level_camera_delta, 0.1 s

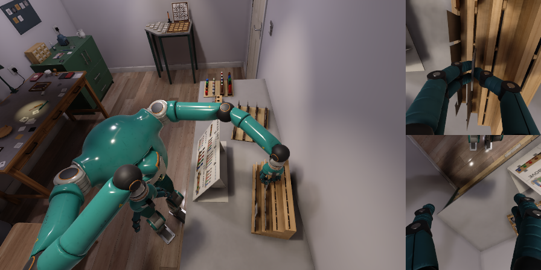R -232 675 247, 0 100 0, 61 0 79, 126, tips 0 -75 146, 12 74 147, -12 74 147. L 245 900 457, -4 100 1, 98 4 -19, 0, tips 0 7 144, 12 -7 146, -12 -7 146. Base. Camera 1041, -6 76 65, 100 8 0

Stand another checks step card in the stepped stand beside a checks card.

R500500500 L497508501500499500500t500474484i500523487m500523487 B500500500
